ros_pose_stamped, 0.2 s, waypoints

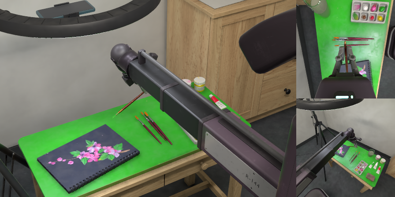R 866 -29 748, 2 -45 -89, -100 -4 0, 5. Camera -369 629 1690, 72 -39 -57, -48 -87 -1
pose: {position: {x: 0.8660, y: -0.0295, z: 0.7477}, orientation: {x: 0.703, y: -0.672, z: 0.166, w: 0.162}}
gripper: {position: 0.0050}

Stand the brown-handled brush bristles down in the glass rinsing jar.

pose: {position: {x: 0.8899, y: -0.0711, z: 0.7646}, orientation: {x: 0.686, y: -0.658, z: 0.226, w: 0.213}}
gripper: {position: 0.0002}
